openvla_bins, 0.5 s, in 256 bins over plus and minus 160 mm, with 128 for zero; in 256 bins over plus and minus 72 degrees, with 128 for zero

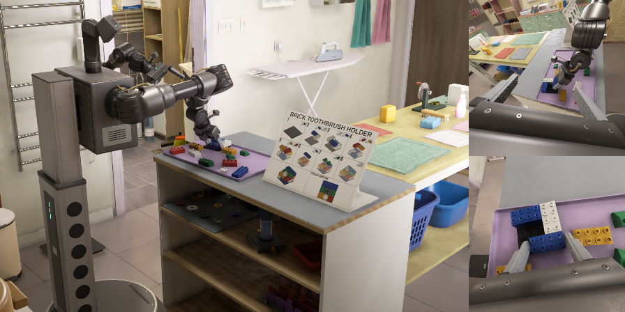R -89 -54 2664, 35 61 71, 80 20 -56, 69. L -272 -328 2658, 84 52 -14, -49 65 -58, 110. Base. Camera 870, 0 -94 -33

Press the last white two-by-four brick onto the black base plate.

120 105 113 128 113 123 160 128 128 128 128 128 128 255 128 128 128
